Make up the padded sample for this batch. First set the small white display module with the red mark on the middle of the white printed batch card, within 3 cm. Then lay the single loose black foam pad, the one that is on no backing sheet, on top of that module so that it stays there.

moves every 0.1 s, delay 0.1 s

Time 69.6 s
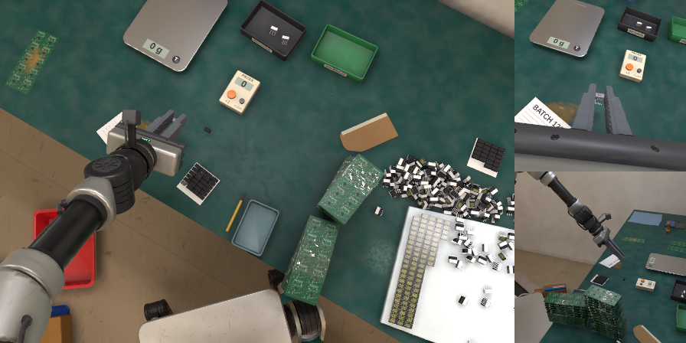C578 R455730326519574564596500471015e432616218

R436520491500481500500e468523483
R444526492500486500500e469528486
R454531493500490500500e470533490
R469530495e475532493
R483525498e482527496
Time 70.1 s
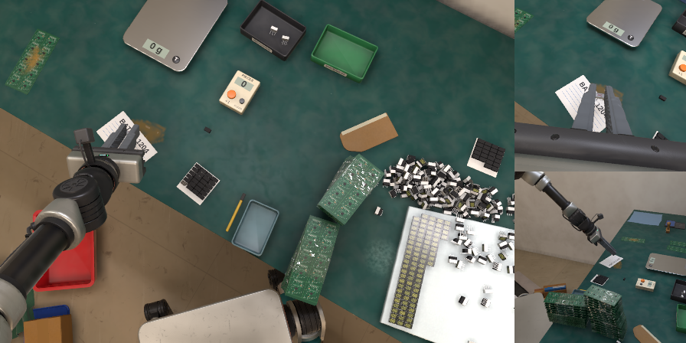C578 R430739322504575567600500495015e419626211

R492516499e489518498
Re495509499
hold
hold
hold
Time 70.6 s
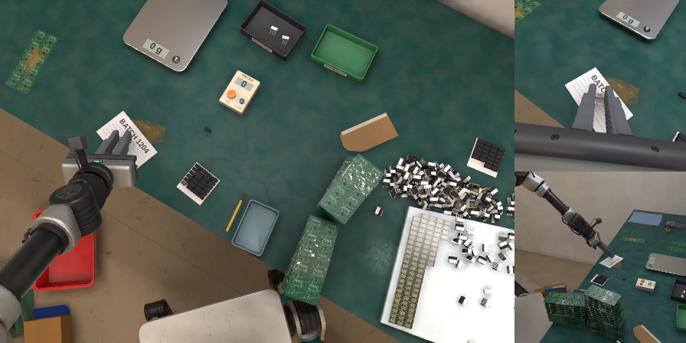C578 R425745322502574567600500497015e414633210

R500505501
R500509502
R500513502
R500512502
R500510501500499500500
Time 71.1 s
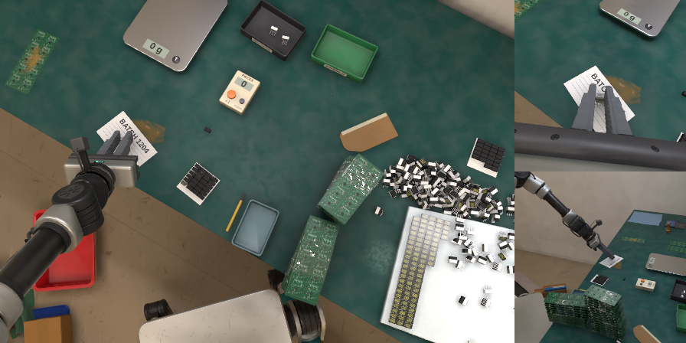C578 R425748322502575567600500497015e413635211

R500506501
R500504500
R500503500
hold
R500501500500500500529
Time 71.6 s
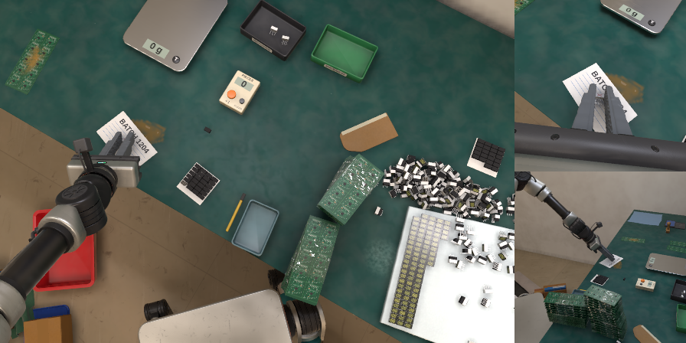C578 R425751322502574567600500498015e412638211

hold
hold
hold
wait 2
R501492500
R505483501500501500500
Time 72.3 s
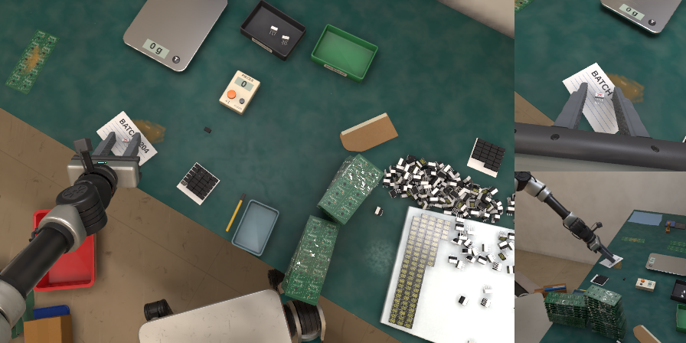C578 R425751322502575567600500498044e412639211

R515473502500503500500
R527467503500507500500
R541468505500512500500
R551473506500517500500
R557482507500520500500
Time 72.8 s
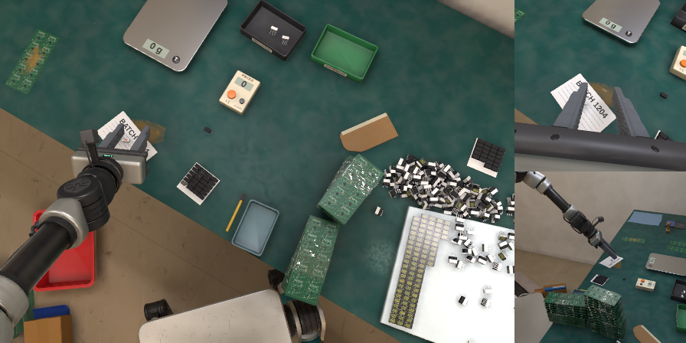C578 R435740324508574566599500489044e418628212

R560489506500521500500
R561498506500521500500
R561506506500521500500
R556514506500518500500
R547521505500514500500
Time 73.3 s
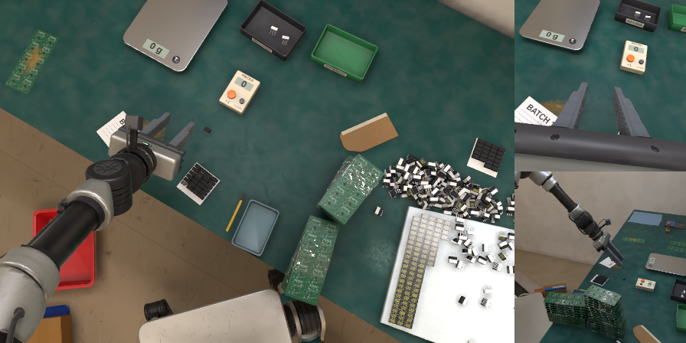C578 R460737327527574561592500460044e428622221

R532523503
R518520502501504500500
R508513500
hold
R501502500
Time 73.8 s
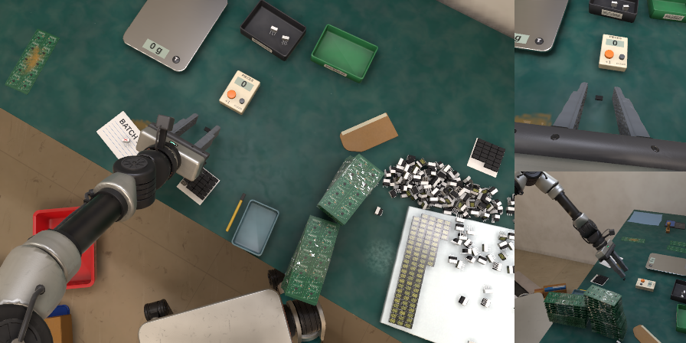C578 R471745328532574559587501451044e429630227

hold
hold
hold
R501506502500500499500
R502511504
R502515505
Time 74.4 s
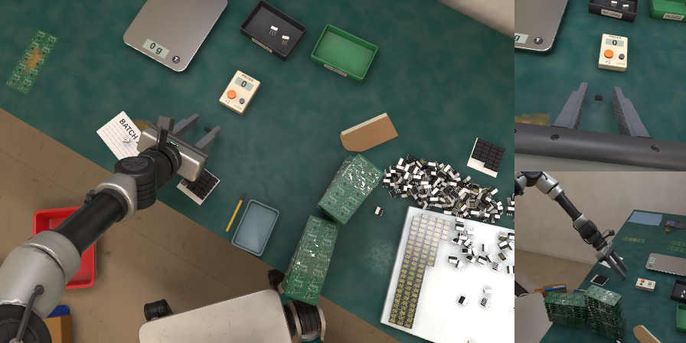C578 R471746328533574559587500451044e428631227

R502515503500501500484
R501512502
R500509501500500500500
R500505500
hold
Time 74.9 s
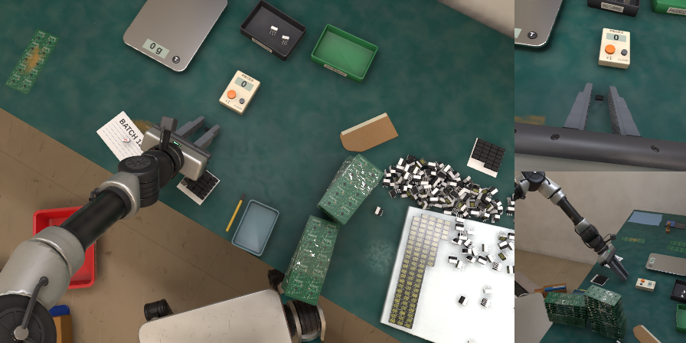C578 R471751329534574559587500451028e427636229

hold
hold
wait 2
R500500500500500500484
hold
hold
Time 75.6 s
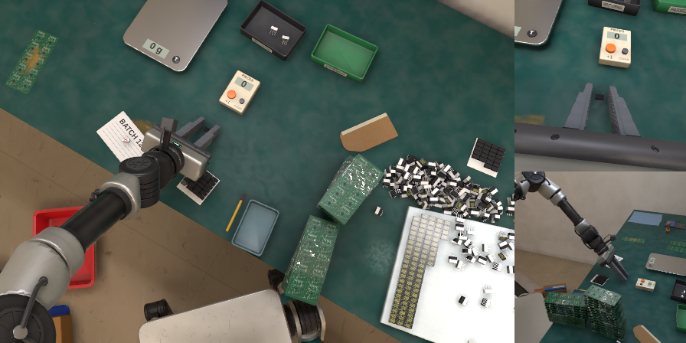C578 R471752329533574559587500451018e426637229

hold
R499496500
R498488500
R492477499500499500500
R482467498500496500500
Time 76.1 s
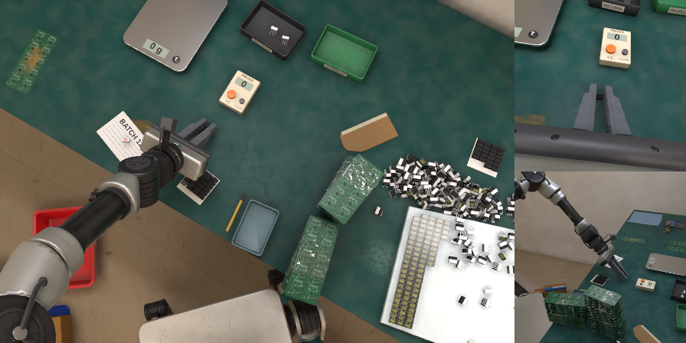C578 R471750329533574559587500451014e427636228

R469464496500491500500
R455466495500486500500
R446474494500482500500
R440482494500479500500
R439490493500478500500
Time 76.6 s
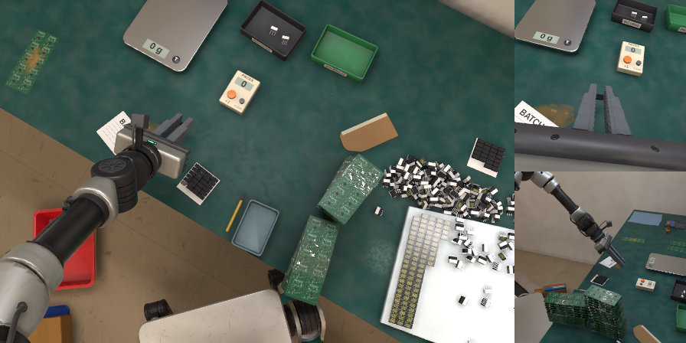C578 R457737328525574563593500464014e427624221

R436498492500478500500
R439506492500481500500
R444514493500484500500
R457518495500489500500
R472519497
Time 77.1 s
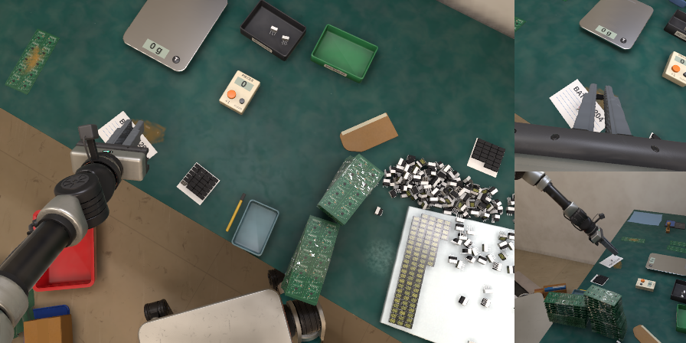C578 R432737324506574567600500492014e419625212

R485516498
hold
hold
hold
hold
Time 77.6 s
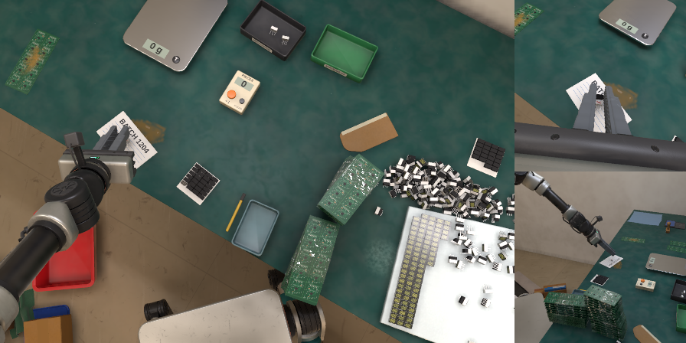C578 R425742323502574568600499497014e415631210

R500505499
R501510499500499501500
R501514498
R501514499
R500511499
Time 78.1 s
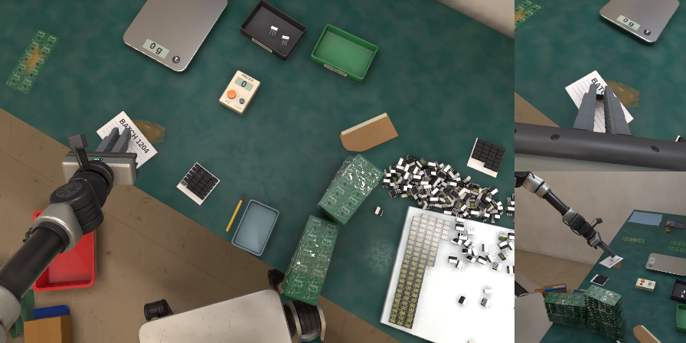C578 R425746323501574568600500498014e413634210

R500508500
R500505500
R500504500
hold
hold
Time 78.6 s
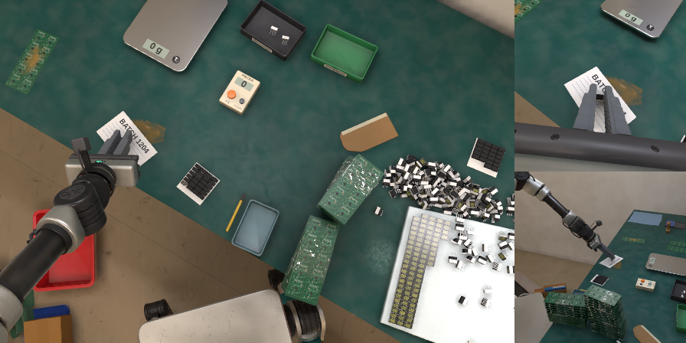C578 R425749323501574568600500498014e411638210

hold
R500500500500500500531
hold
hold
hold
R500498500
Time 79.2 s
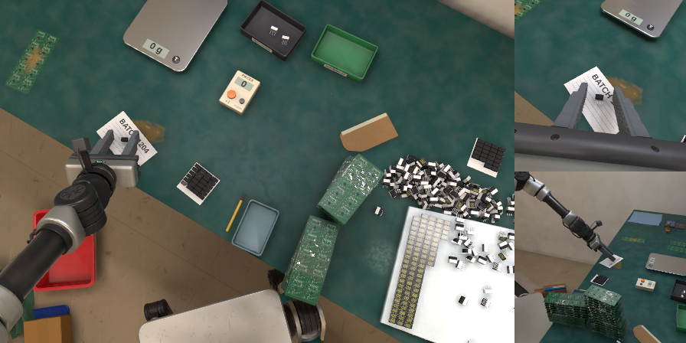C578 R425749323501574568600500498045e411638210

R500491498
R500481496
R500466489
R499455482
R499450476
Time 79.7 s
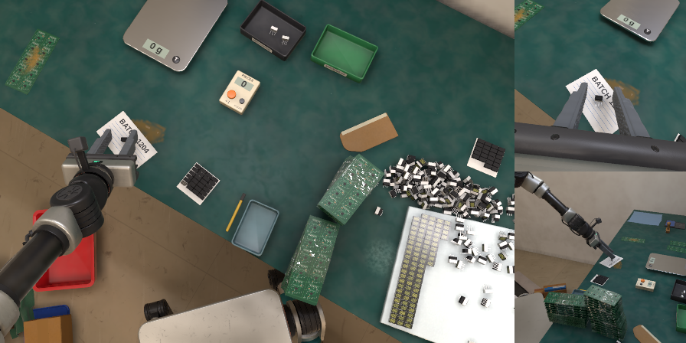C578 R425743322501574568600500498045e413633208

R499453473
R500462475
R499473480
R500485488
hold
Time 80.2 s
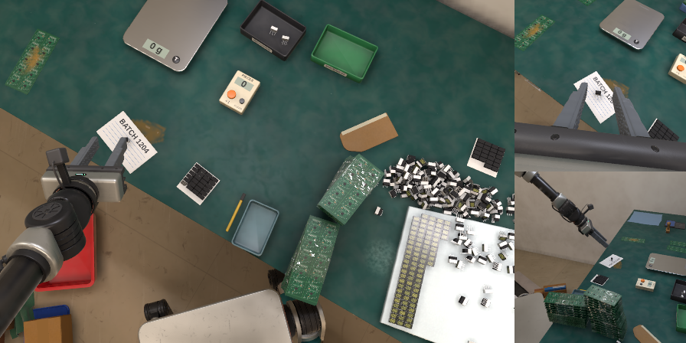C578 R425725312501573568600501498045e420614198

hold
hold
hold
hold
hold
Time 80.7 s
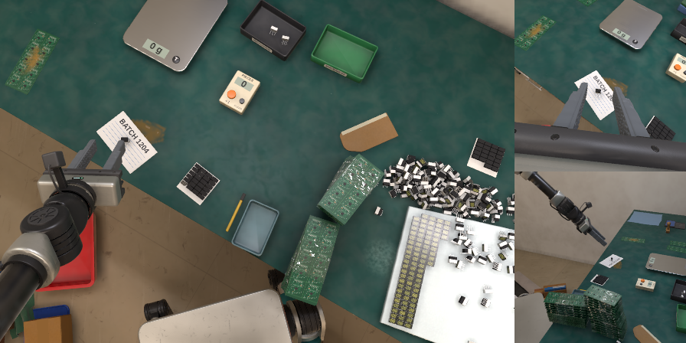C578 R425724310501574568600500498045e421612197

hold
hold
hold
hold
hold
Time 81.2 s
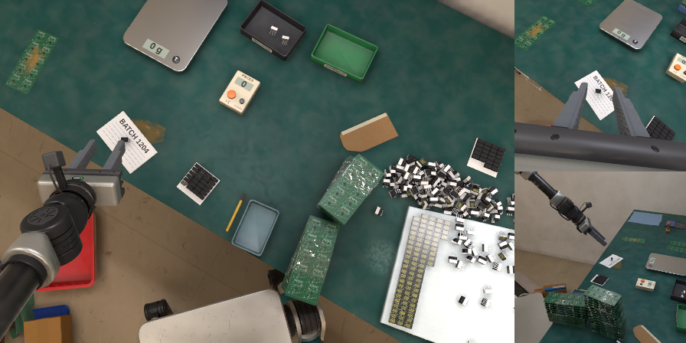C578 R425724310501574568600500498045e421612197

done
